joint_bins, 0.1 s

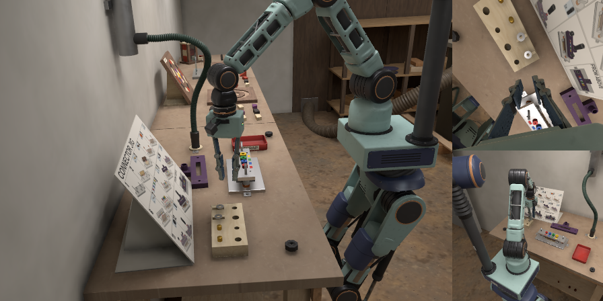R joints -20 32 2 98 -2 51 -54, 503 185 985, 0 -1 -100, 97 -23 0, 26. Torso joints 398. Base. Camera 515 1208 1503, -1 -92 -40, -100 3 -5

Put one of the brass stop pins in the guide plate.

117 135 123 115 132 133 132 49 127 128 128 128
